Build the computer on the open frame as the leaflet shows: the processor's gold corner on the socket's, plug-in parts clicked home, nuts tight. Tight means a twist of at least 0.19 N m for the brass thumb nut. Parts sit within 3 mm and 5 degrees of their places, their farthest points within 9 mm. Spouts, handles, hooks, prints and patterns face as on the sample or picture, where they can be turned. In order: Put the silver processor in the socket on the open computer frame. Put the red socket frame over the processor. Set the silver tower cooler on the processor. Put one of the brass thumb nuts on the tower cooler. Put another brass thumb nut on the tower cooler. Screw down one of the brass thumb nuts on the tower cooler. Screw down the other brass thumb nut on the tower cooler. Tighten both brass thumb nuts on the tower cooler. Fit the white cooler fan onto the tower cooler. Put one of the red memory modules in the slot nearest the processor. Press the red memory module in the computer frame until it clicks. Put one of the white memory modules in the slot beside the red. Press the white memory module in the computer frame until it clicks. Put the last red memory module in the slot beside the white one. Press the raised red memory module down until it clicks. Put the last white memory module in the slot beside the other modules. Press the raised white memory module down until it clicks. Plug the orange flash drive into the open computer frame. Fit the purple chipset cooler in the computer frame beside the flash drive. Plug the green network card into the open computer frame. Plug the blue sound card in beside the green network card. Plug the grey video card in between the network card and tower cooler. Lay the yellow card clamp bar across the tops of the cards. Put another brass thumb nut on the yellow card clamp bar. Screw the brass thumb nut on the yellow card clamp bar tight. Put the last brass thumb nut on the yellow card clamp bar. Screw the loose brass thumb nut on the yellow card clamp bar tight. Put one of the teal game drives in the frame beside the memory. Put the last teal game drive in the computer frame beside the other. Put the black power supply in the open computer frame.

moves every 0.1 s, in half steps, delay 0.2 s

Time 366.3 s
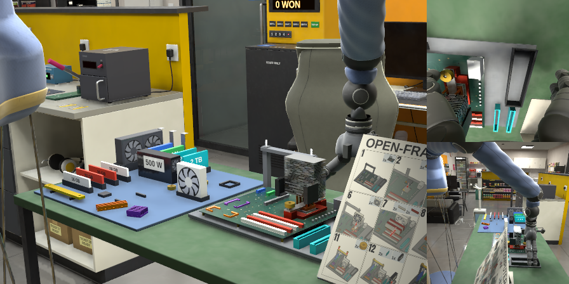C513 R578634618499600502568502427152t500380656i515619660m485618660e556484531

R509500467
R496500465t500505503
R484500468
R472502477
R467502491
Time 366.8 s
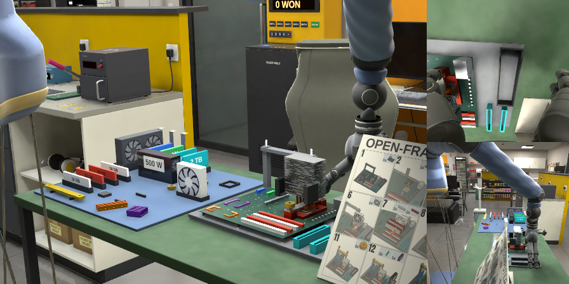C513 R581634612499600502567502426152t500381656i515619660m485618660e555484525

R466502502
R476502505t500504503
hold
Rt500503503
hold
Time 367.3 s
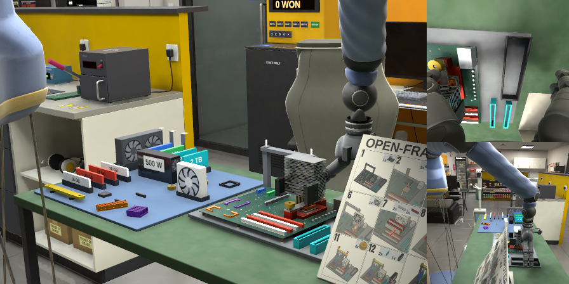C513 R575633611499600502567502426152t500383657i515619660m485618660e555484523

R496500499t500502502
R496492499
R496482499t500501502
R496460499495502496500t500501501
R493436502497508498500t500499499
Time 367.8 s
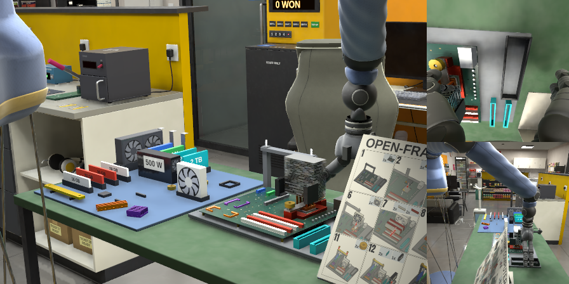C513 R575632611499600501568501426152t500383659i515619660m485618660e555484523

R482416511498518499500t500498498
R469410522498526499500
R450416538498532499500
R434432546499536502500t500499499
R422450539499538502500
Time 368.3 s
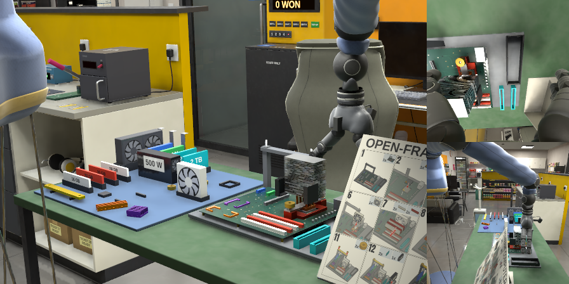C513 R571615615501600500556500417152t500382657i515619660m485618660e554482518

R415464522499538502500
R412474492500538500500
R415480467500538500500
R421484449499538502500
R427484444499538502500
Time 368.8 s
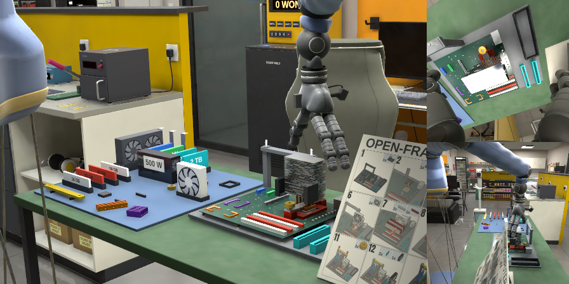C513 R549604618501600500521500402152t500381657i515619660m485618660e554481517

R429486441500538503500
R432490437500536503500
R433502433499536502500e478510439
R434518434500538500500e479512447
R443548443500538500500e484510464
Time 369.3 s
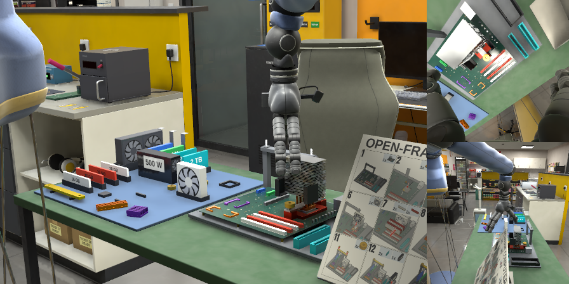C513 R533602605501600500490500400152t500381657i515619660m485618660e550482506

R454572454499536502500
R470586470499532502500
R482584484500526500500
R490568493500516500500
R494550495502508501500
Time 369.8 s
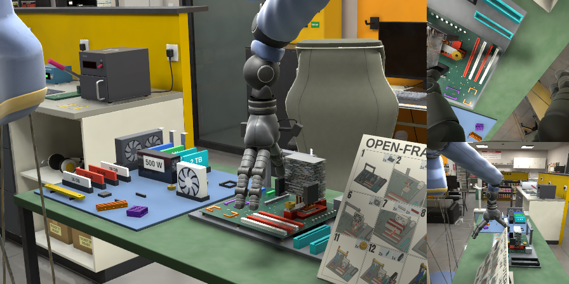C513 R521619593501600499459500409152t500381657i515619660m485618660e549484502

R496526495
R495506496
hold
R497496500
hold
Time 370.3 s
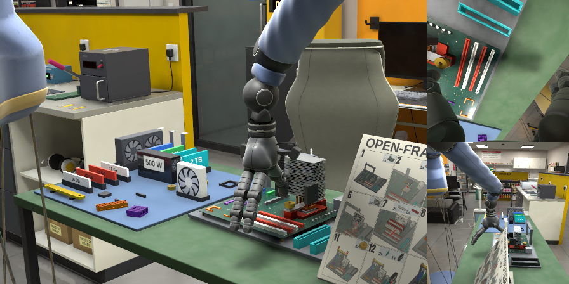C513 R520628592501600500454500411152t500381657i515619660m485618660e550484506

hold
hold
R498498499
hold
hold
R497496500
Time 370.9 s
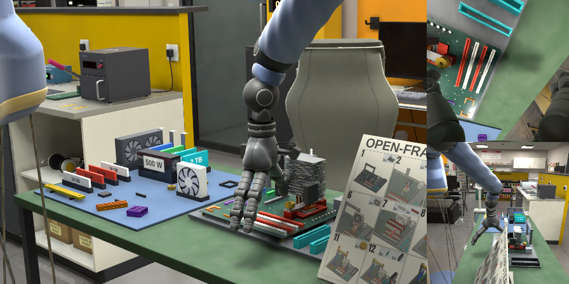C513 R521628592500600500454500411152t500381657i515619660m485618660e550484506

hold
R498502499
R498510496
R498516496
R498516499
R503514502
R513510509
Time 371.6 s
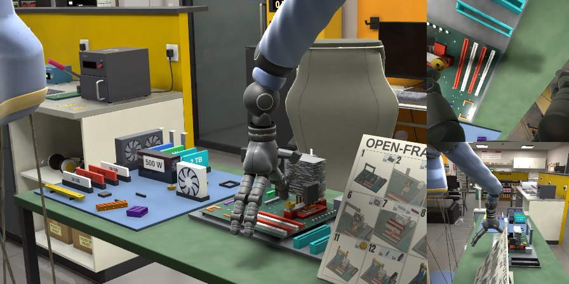C513 R521631592501600500454500411152t500381657i515619660m485618660e551485508

R523506509
R528504503
R525502489
R518498476t500502502
R506498468t500503503
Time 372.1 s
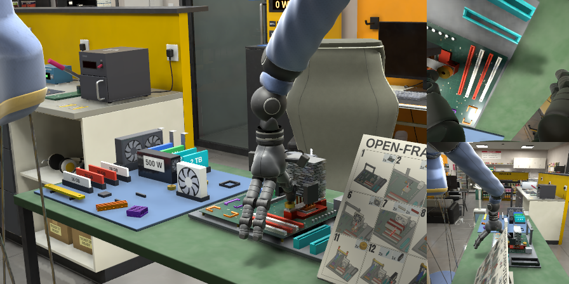C513 R527633594501600501455501411152t500379655i515619660m485618660e551485508

R492498467
R480498473t500505504
R470498480
R465500494t500506505
R467502508496498502500t500506505
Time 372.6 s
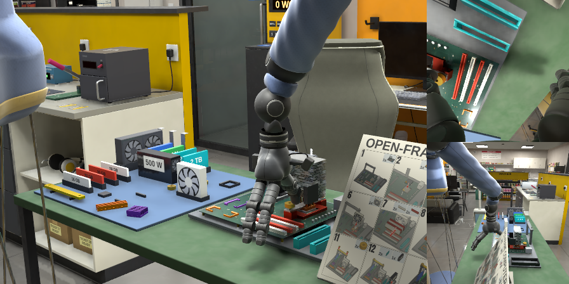C513 R525633587501600501453502412152t500379655i515619660m485618660e548484501

R476500519t500506505
R487502528t500506505
R499502529t500506504
R512502524
R521504515
